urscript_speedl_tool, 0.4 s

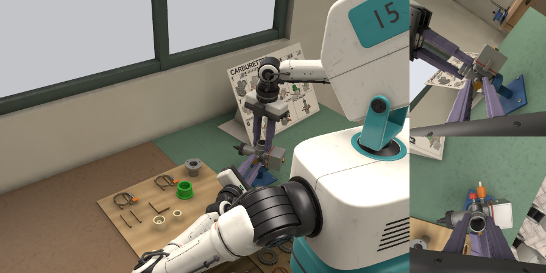R 189 772 1125, 0 100 0, 72 0 -69, 34. L 163 814 1083, 45 0 89, 58 76 -29, 22. Base. Camera 914, 0 55 83, 100 -1 0

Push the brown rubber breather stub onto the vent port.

speedl(in_tool([-0.001, 0.000, -0.001, 0.00, 0.01, 0.02]), a=5) # right
rq_move(255) # right
speedl(in_tool([-0.012, -0.016, -0.053, -0.03, 0.00, 0.00]), a=5) # left
rq_move(212) # left
set_base([0.000, 0.000, 0.000])
